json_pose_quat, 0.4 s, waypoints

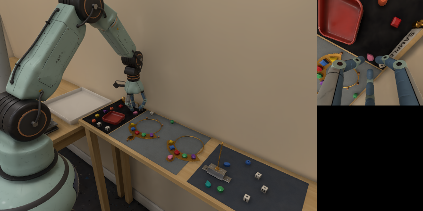R 416 268 43, 0 0 -100, 88 47 0, 31, tips 0 -23 147, 20 11 146, -21 12 146. Camera 93 -640 608, 39 77 -50, 89 -45 0
{"arm": {"position": [0.416, 0.268, 0.043], "rotation": [0.001, 0.517, 0.856, 0.000], "gripper": 0.031, "thumb": [0.000, -0.023, 0.147], "index": [0.020, 0.011, 0.146], "middle": [-0.021, 0.012, 0.146]}}

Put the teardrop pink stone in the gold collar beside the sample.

{"arm": {"position": [0.414, 0.268, 0.025], "rotation": [0.000, 0.517, 0.856, 0.006], "gripper": 0.024, "thumb": [0.000, -0.019, 0.146], "index": [0.015, 0.009, 0.145], "middle": [-0.017, 0.010, 0.145]}}
